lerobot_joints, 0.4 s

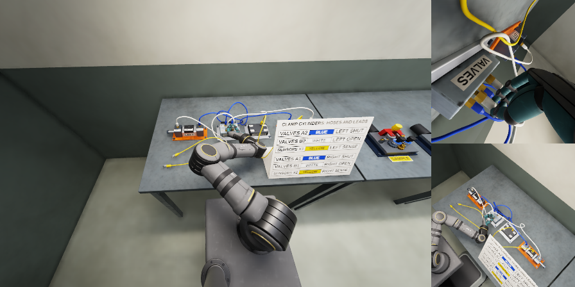R joints -49 81 -62 120 -5 -99 -25, 565 28 941, 99 -7 -13, 7 100 0, 3, tips 12 27 104, 20 43 105, 5 41 106. Torso joints 582. Base. Camera 11 155 1545, 59 -3 -81, -6 -100 0
{"j1.pos": -49.5, "j2.pos": 81.2, "j3.pos": -62.3, "j4.pos": 120.4, "j5.pos": -5.4, "j6.pos": -99.2, "j7.pos": -25.1, "grip.pos": 4, "thumb_x.pos": 11.7, "thumb_y.pos": 26.6, "thumb_z.pos": 104.5, "index_x.pos": 20.3, "index_y.pos": 43.2, "index_z.pos": 104.9, "middle_x.pos": 5.4, "middle_y.pos": 41.2, "middle_z.pos": 106.0, "t1.pos": 582.5, "forward.pos": 0.0, "left.pos": 0.0, "turn_left.pos": 0.0}

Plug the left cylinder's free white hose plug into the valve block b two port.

{"j1.pos": -48.8, "j2.pos": 81.8, "j3.pos": -61.6, "j4.pos": 119.6, "j5.pos": -5.2, "j6.pos": -99.0, "j7.pos": -25.4, "grip.pos": 0, "thumb_x.pos": 18.7, "thumb_y.pos": 67.4, "thumb_z.pos": 81.5, "index_x.pos": 14.3, "index_y.pos": 23.1, "index_z.pos": 95.5, "middle_x.pos": 2.3, "middle_y.pos": 20.8, "middle_z.pos": 91.8, "t1.pos": 581.9, "forward.pos": -0.1, "left.pos": 0.0, "turn_left.pos": 0.0}
